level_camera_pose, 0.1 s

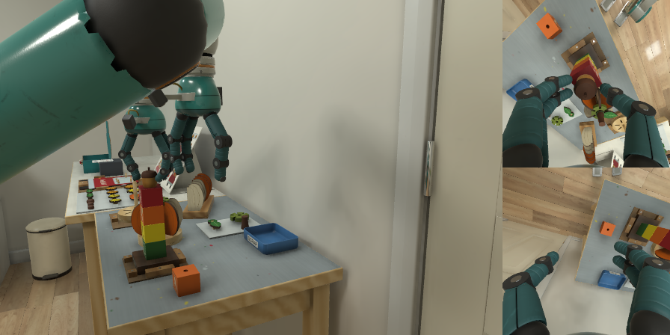R -86 105 584, 0 100 0, -69 0 72, 82, tips 0 -50 145, 12 49 147, -12 49 147. L -226 147 762, 0 100 1, -98 0 18, 40, tips 0 29 146, 12 -28 147, -12 -28 147. Base. Camera 361, 0 18 98, 100 2 0
R479526396500600500431500572082t500500500i500500500m500500500 L443537441500600501402500518040t500500500i500500500m500500500 B500500500

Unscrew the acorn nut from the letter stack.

L443538441500600500402500518043t500501500i500499499m500499499
